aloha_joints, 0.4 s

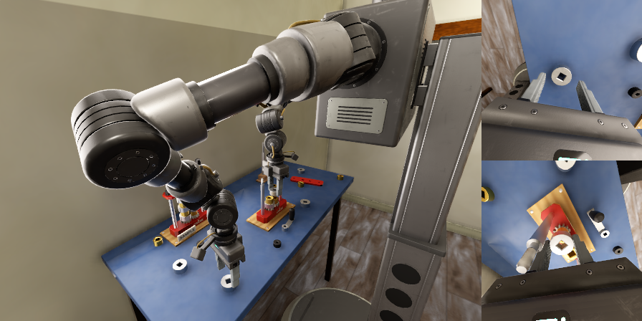R joints 76 -8 -116 100 -68 -18 127, 342 20 103, 0 0 -100, -95 33 0, 42. L joints 62 66 -121 121 -41 -36 27, 253 401 48, 0 0 -100, 97 -24 0, 61. Torso joints 853. Base. Camera -82 706 553, 61 -70 -37, -76 -64 -5
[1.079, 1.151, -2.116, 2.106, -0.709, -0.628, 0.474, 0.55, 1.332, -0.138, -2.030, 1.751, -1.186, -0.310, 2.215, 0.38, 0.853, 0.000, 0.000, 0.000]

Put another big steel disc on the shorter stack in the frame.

[1.079, 1.151, -2.117, 2.106, -0.708, -0.628, 0.474, 0.55, 1.298, -0.145, -2.050, 1.701, -1.165, -0.326, 2.177, 0.29, 0.853, 0.000, 0.000, 0.000]
